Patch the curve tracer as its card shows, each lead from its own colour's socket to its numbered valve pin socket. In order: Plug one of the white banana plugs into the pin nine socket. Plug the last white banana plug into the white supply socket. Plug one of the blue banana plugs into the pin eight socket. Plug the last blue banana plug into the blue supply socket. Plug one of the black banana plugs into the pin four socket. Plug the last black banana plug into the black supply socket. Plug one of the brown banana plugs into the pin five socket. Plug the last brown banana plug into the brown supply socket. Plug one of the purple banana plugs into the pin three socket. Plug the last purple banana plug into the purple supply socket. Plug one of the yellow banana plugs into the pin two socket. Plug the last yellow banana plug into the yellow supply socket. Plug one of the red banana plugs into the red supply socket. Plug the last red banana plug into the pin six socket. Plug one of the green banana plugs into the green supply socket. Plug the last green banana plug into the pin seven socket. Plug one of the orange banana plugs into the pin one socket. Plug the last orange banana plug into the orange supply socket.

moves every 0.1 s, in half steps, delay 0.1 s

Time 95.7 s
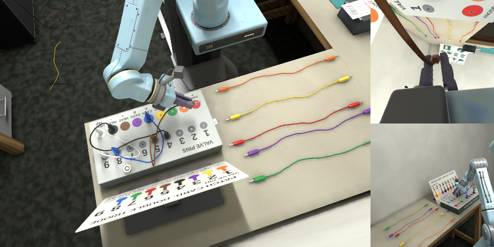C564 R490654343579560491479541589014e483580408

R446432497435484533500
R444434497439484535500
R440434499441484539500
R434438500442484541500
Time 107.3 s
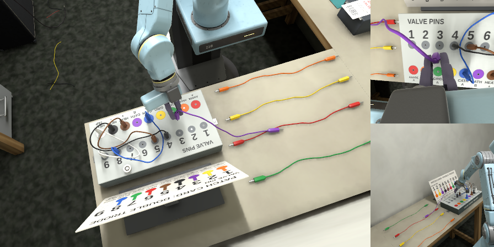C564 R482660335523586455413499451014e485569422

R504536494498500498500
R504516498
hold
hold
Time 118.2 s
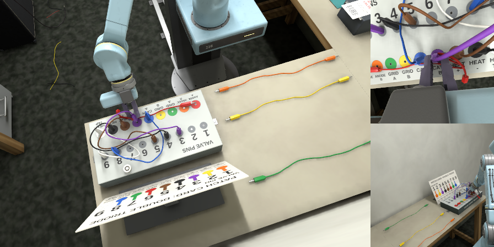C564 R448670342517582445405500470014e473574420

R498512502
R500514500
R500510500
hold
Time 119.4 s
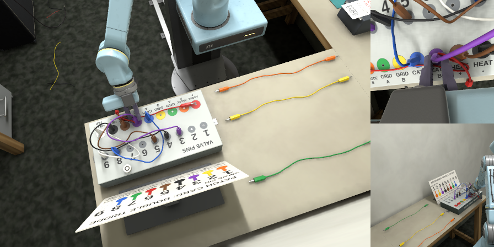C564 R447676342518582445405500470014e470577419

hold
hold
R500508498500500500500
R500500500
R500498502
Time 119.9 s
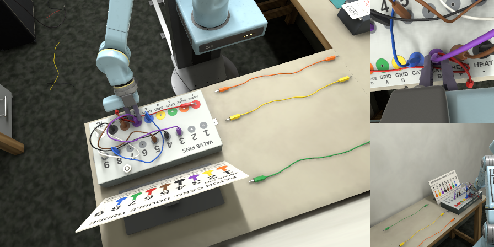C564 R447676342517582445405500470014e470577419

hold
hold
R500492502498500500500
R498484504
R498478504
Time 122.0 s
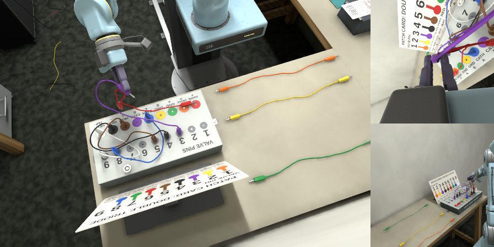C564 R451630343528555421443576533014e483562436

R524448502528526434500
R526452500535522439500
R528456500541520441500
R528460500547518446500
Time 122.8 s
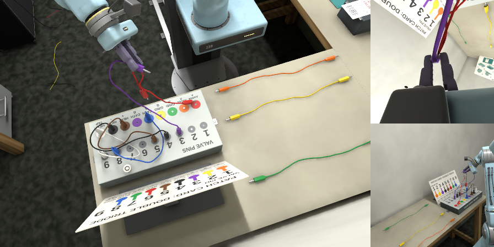C564 R463610344553565445528548583014e487562433

R530466503563518467500
R530464503550514476500
R528464502529510486500
R518476502515506493500
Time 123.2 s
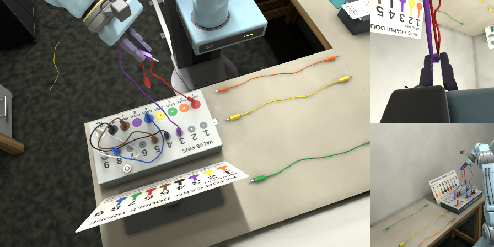C564 R469603344562571466545505589014e487566427

R506492501
hold
hold
hold
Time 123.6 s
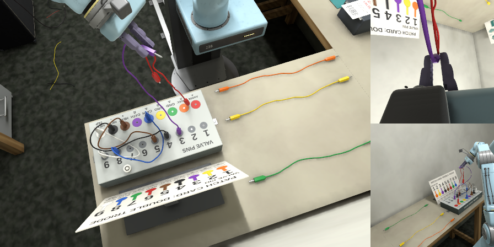C564 R471601344562571467546500589014e488566426

R500500500
hold
hold
hold
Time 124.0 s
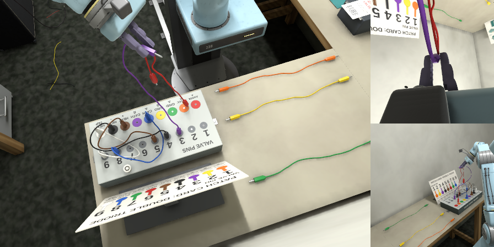C564 R471601344562571467546500589014e488566426

R521508494500494498500
R545518486500490496500
R568528478499488494500
R580534475493488493500
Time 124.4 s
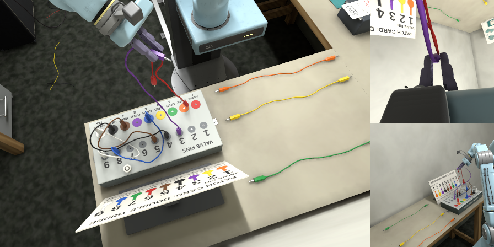C564 R477603342565570470542499591014e489566425

R585536471491488493500
R585536471489490491500
R583540471489492491500
R579544470491494493500
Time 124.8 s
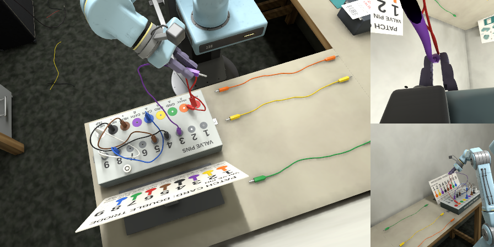C564 R495611336572563471534504594014e494566423

R575550464493494493500
R569554462493496493500
R565558461493498493500
R563558463494500496500
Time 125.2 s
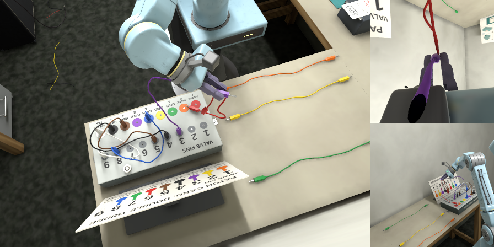C564 R512623328576558470531508595014e499569417

R559560461494502496500
R559562461494504496500
R559564461496504498500
R559564461496506498500
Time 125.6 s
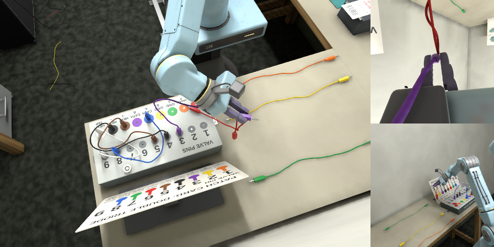C564 R525636319577554467532511594014e503574409

R559568469498506498500
R556570483500506500500
R552576500506508501500
R547578518510510499500
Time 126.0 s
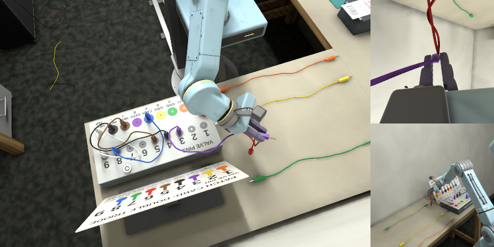C564 R538652314576553464536511592014e508581401

R537576537514508499500
R532576549516504501500
R532576553512502501500
R532576553506500501500
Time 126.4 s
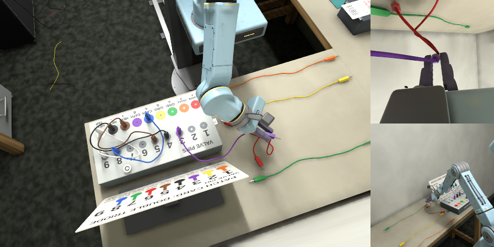C564 R546669322575557465541502591014e513583399

R530574553
R528572552
R522558544
R519546538
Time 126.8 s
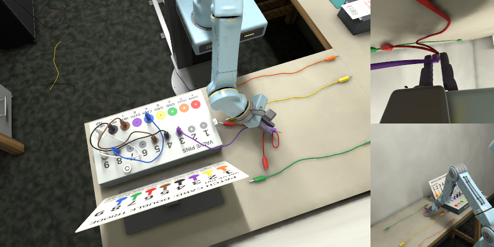C564 R553684333575557466541500591014e515587396

R516532527
R510522519
R503512510
hold
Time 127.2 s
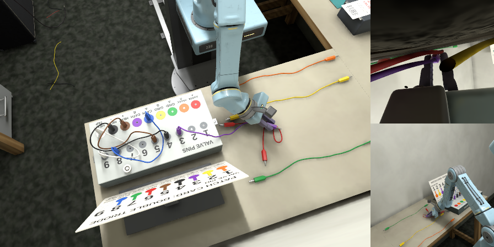C564 R555691339575557467541500591014e516589394

R500500500
hold
hold
R498500496500502500510
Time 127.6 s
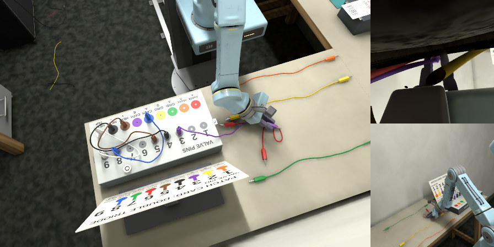C564 R555691339575557467541500591014e516590394

R498500496500502500506
R498500498
hold
hold
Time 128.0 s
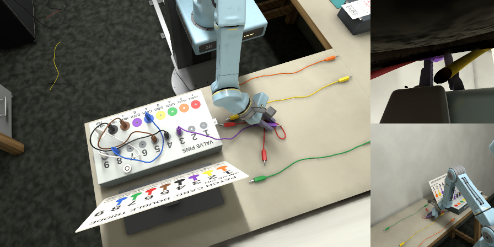C564 R555691339574557466541500591020e516590393

hold
hold
hold
R504496498500484500500
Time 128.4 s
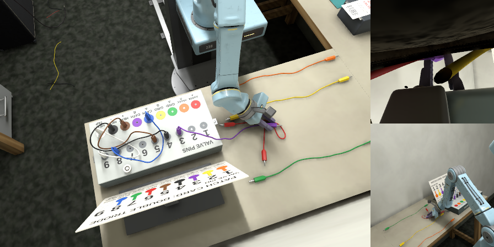C564 R555691338574557466541500591020e516590393

R506494499500470500500
R504496500500466500500
R506498502500468500493
R504500502500480500497
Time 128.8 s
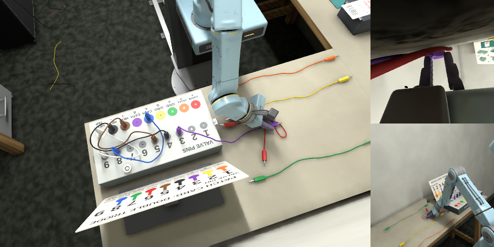C564 R556690338580558482522500598020e514592392

R502500504500492500497
hold
hold
R500500500500500500483
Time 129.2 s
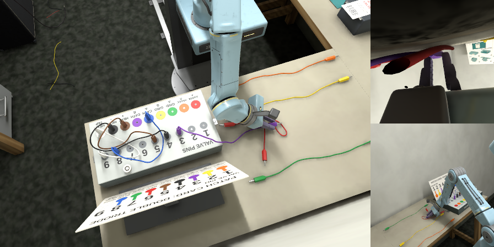C564 R556690339581557487516500599017e514593391

hold
hold
hold
hold
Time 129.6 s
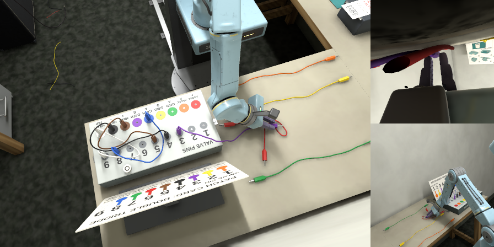C564 R556690339581557487516500599012e514593391

hold
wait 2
R500484500
R498466502
R491448507
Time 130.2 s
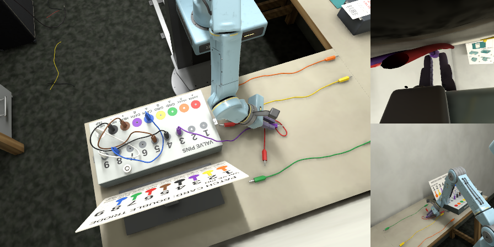C564 R556689339581557487516500599012e514592391

R487440511
R485450513
R487466509
R492482505
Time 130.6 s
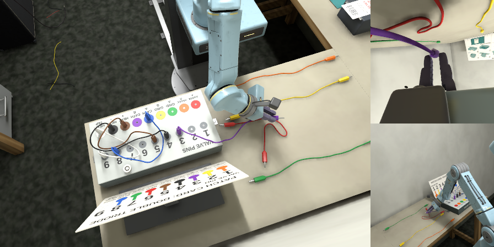C564 R554678341581558487516500599012e513584398

hold
hold
hold
hold
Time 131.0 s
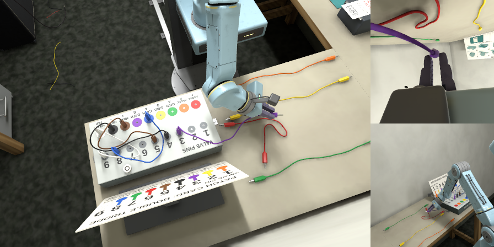C564 R553675342581558487516500599012e512583400

hold
hold
R503512514500494502500
R508524529501486506500
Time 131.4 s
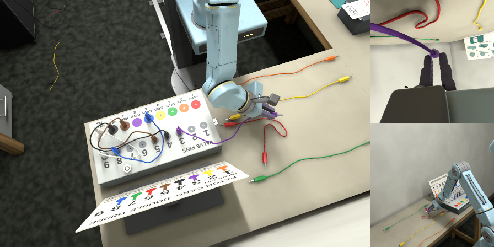C564 R553675342581557487516500599012e512583400

R511532539501478510500
R511538541501476512500
R507544535501478510500
R506544525499482508500
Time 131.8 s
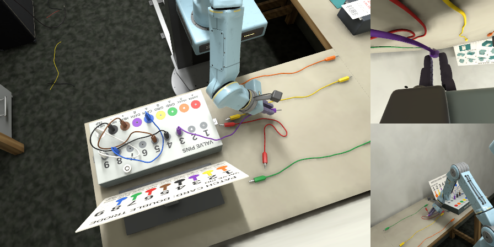C564 R555682349578563498502500600012e514584398

R503536514
R501526506500498502510
R500514498502500500508
R502504494
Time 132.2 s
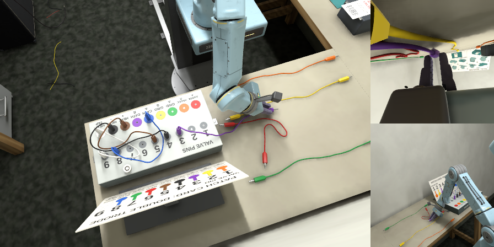C564 R555690353575566504494500600016e515588395

R502504496501498494500
R502506498499496488500
R500510498501496486500
R502510500501496488496
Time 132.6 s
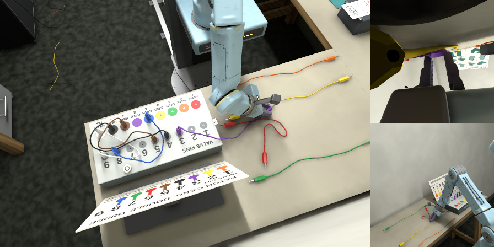C564 R556691352578562506492500600020e514591393

R502508502501498492500
R500508504500500498491
R500508504500500500491
R502508502500500502492
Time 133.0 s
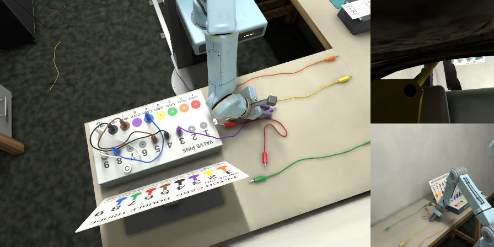C564 R556691352582557508490500600017e511593391

hold
R500508502
hold
hold
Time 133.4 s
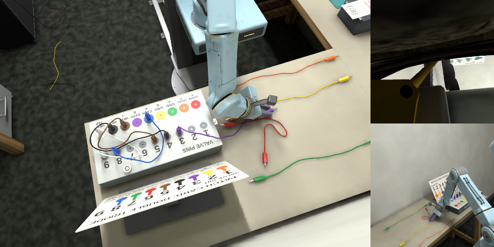C564 R556691352582557508490500599015e511593391

R500502500500500502510
R500498498500498502507
R502488498500484502500
R504484500500470500500
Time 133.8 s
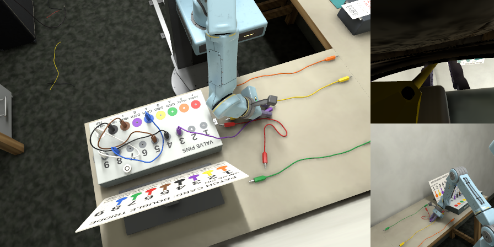C564 R556691352582557508489500599022e511593391

R506486499500464500500
R504490498500466500500
R504496498500480500500
R502500498500492500500
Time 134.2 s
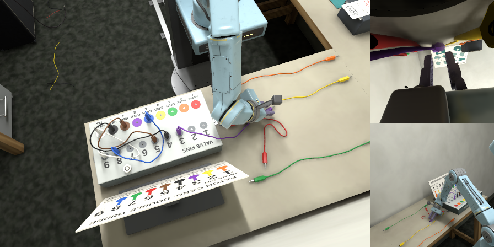C564 R557688352577558528466500594022e512596389

R500500500
hold
R498500500500498500500
R500504502500486500500
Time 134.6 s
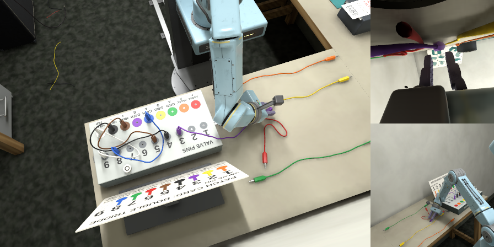C564 R557688352576558530463500593022e512597388

R499508506500472500500
R499514506500472500500
R500518504500482500500
R500516502500492500500
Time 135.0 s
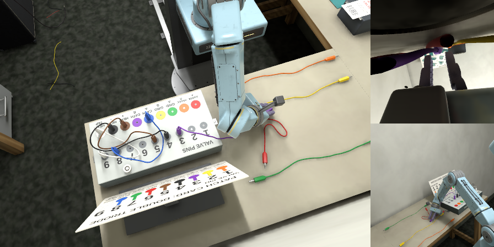C564 R557690353570558542449500586022e513601386

R500512500500496500496
R498506502
hold
R498502502
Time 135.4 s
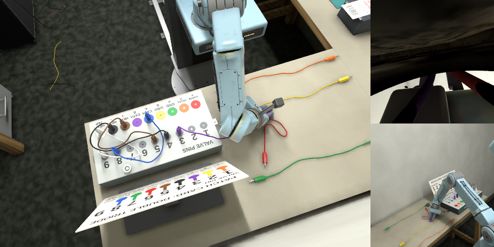C564 R557692353568557545445500583018e513603384

R498502502500502500483
hold
R500502500500500500500
hold
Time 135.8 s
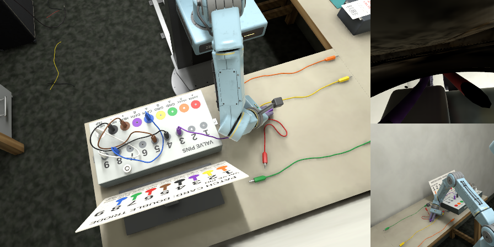C564 R557692353569557544446500584014e513603385

hold
hold
R500478500496500500500
R498450500490500501500
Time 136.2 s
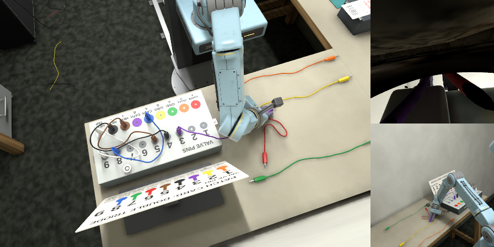C564 R557692353569557545445500584014e513603384

R486416501476498500500
R468396499460498499500
R442388499442496499500
R424394498432496502500
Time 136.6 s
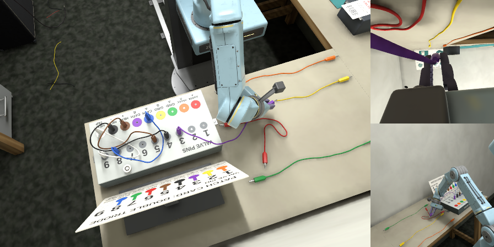C564 R553676353569564534444516582014e511588395

R412402495429494508500
R406404494427494514500
R402408496428492520500
R398410495428492526500
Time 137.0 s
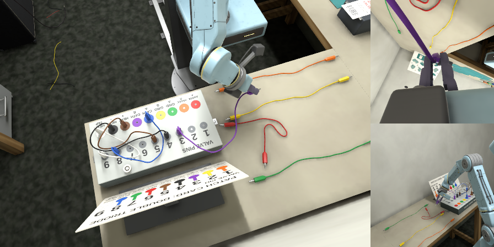C564 R535654352564577499439551560014e504567419

R392418497431492530500
R386430498439492535500
R382446498447492536500
R376458498453494538500
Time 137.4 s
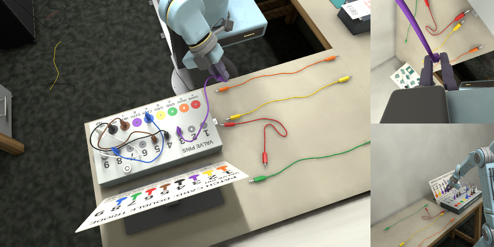C564 R511636352547580462423558526014e502556441

R365468501456494541500
R367474501462492541500
R363476501468492544500
R363480503472490544500
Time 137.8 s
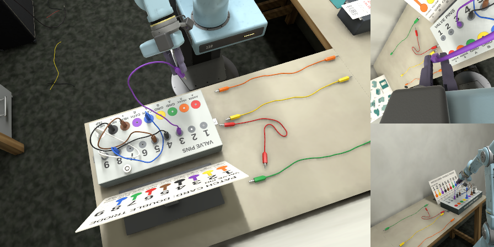C564 R483628352527574439408538505014e499554450

R369502501481488541500
R375532502489486537500
R409574502500480528500
R446612503510474521500
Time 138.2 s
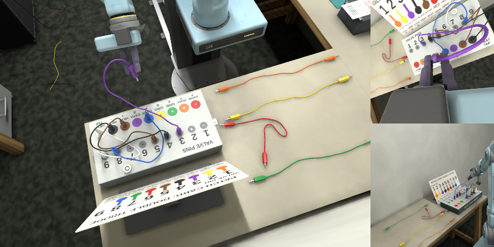C564 R454629353511570430401508492014e491556447

R472632502517472515500
R484632499515474509500
R496620480512484501500
R501606460508494499500
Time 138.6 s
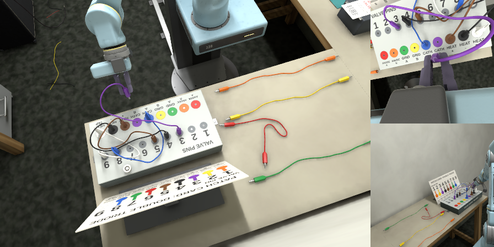C564 R446655353515578439404498473014e477565435

R510560451504498498500
R516522453
R510502471
hold
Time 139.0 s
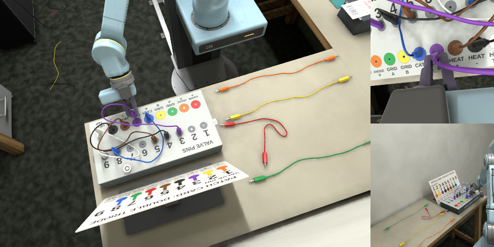C564 R447670344518580443405500469014e471574423

R500498500
hold
hold
hold
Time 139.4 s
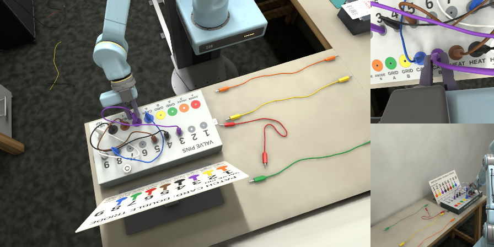C564 R448670342518580443405500470014e471574422

R498504502
R496508502
R498512502
R500516500
R500522500
